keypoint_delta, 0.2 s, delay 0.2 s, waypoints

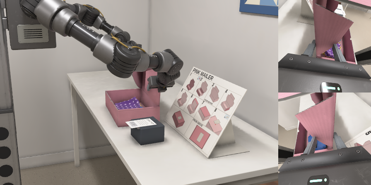R 79 455 1582, -22 53 82, 97 0 26, 55. L 2 456 1867, 23 52 -82, -96 0 -26, 55. Base. Camera 1412, 0 29 96, 100 -1 0

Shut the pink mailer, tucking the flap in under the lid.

R501500508505500501497500498 L504500494505501501497501499 B500500501
